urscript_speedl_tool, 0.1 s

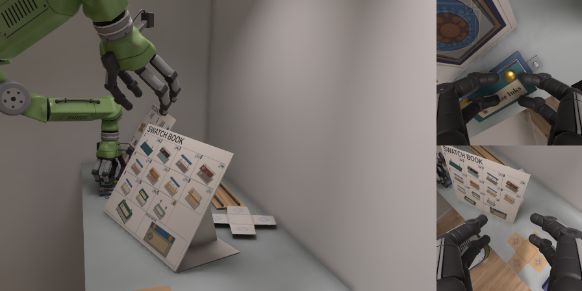R -124 96 777, 28 79 54, 89 0 -46, 63, tips 18 -40 147, 18 40 147, -18 40 147, -18 -40 147. L -348 459 1359, 0 100 0, -33 0 -94, 27, tips 19 21 131, 18 -22 131, -18 -21 130, -18 21 130. Base. Camera 496, 1 22 97, 100 -6 0

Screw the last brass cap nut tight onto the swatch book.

speedl(in_tool([0.000, 0.000, 0.000, 0.00, 0.00, 0.00]), a=5) # right
rq_move(125) # right
set_thumb([0.000, 0.000, 0.000]) # right
set_index([0.000, 0.000, 0.000]) # right
set_middle([0.000, 0.000, 0.000]) # right
set_ring([0.000, 0.000, 0.000]) # right
speedl(in_tool([-0.002, 0.032, -0.005, 0.01, 0.01, -1.96]), a=5) # left
rq_move(201) # left
set_thumb([0.000, 0.000, 0.000]) # left
set_index([0.000, 0.000, 0.000]) # left
set_middle([0.000, 0.000, 0.000]) # left
set_ring([0.000, 0.000, 0.000]) # left
set_base([0.000, 0.000, 0.00])
